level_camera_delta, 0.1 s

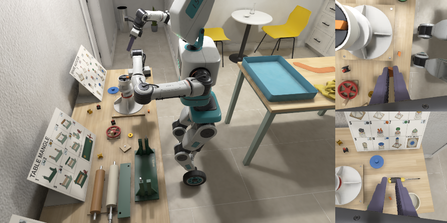R -272 681 1361, -44 90 4, 10 0 100, 21. L -162 809 1023, 0 100 0, 95 0 30, 11. Base. Camera 1791, 1 69 72, 100 -1 0

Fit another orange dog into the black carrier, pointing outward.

R500500500500500500500 L479452526500506500489 B500500500
